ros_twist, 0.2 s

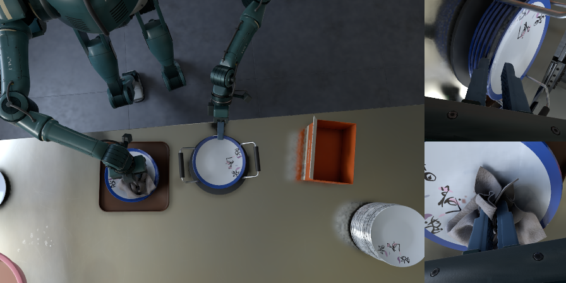R 602 -57 876, 21 -3 -98, 7 100 -1, 7. L 553 259 875, 73 -25 -64, 60 -22 77, 17. Base. Camera 716 199 2000, -13 2 -99, 29 96 -2

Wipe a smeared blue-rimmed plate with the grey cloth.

right_twist: {linear: {x: 0.025, y: -0.090, z: -0.001}, angular: {x: 0.00, y: 0.00, z: 0.00}}
right_gripper: {position: 0.006}
left_twist: {linear: {x: -0.062, y: 0.009, z: 0.070}, angular: {x: 0.14, y: 0.49, z: -0.04}}
left_gripper: {position: 0.024}
cmd_vel: {linear: {x: 0.000, y: 0.000}, angular: {z: 0.00}}
